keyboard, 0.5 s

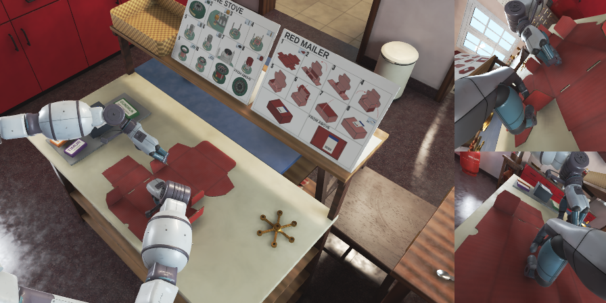R -258 1303 850, -4 100 8, -52 -8 85, 1, tips 24 43 130, 27 73 133, 9 55 83. L -267 1256 1032, 41 91 10, -72 25 64, 4, tips 24 -41 133, 27 -76 136, 9 -54 93. Base. Camera 1302, 0 76 65, 100 0 0

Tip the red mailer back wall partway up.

R> z5 index 0 1 0 middle 0 0 5 L> x4 thumb 0 -7 0 index 1 8 0
